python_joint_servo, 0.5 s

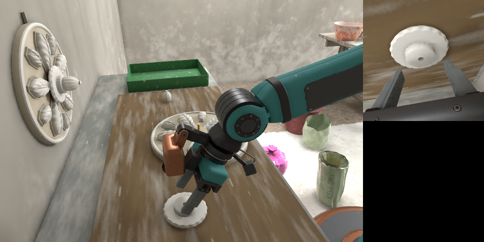R joints -8 -3 112 2 41 -3, 715 92 61, 50 8 -86, -17 99 0, 66. Camera 700 495 488, 3 -86 -50, -100 -2 -4
arm.servo_j([-0.134, -0.057, 1.949, 0.026, 0.717, -0.054])
arm.gripper.move(0.066)

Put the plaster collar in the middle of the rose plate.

arm.servo_j([-0.130, -0.046, 1.980, 0.041, 0.676, -0.066])
